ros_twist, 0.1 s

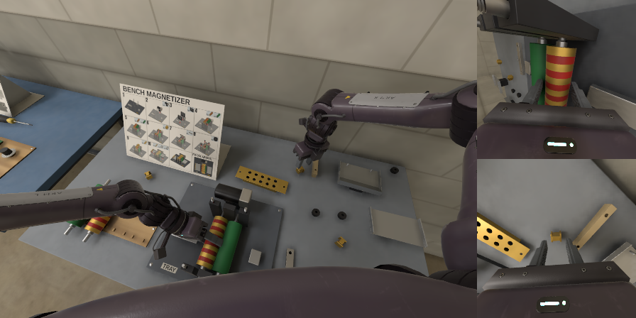R 528 -314 884, 0 0 -100, 26 -97 0, 37. L 285 53 871, -28 -63 -73, 30 66 -69, 56. Base. Camera 129 -10 1510, 58 -7 -81, -12 -99 0

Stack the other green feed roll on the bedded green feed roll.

right_twist: {linear: {x: 0.000, y: 0.000, z: 0.000}, angular: {x: 0.00, y: 0.00, z: 0.00}}
right_gripper: {position: 0.037}
left_twist: {linear: {x: 0.014, y: 0.025, z: 0.031}, angular: {x: 0.00, y: 0.00, z: 0.00}}
left_gripper: {position: 0.063}
cmd_vel: {linear: {x: 0.000, y: 0.000}, angular: {z: 0.00}}
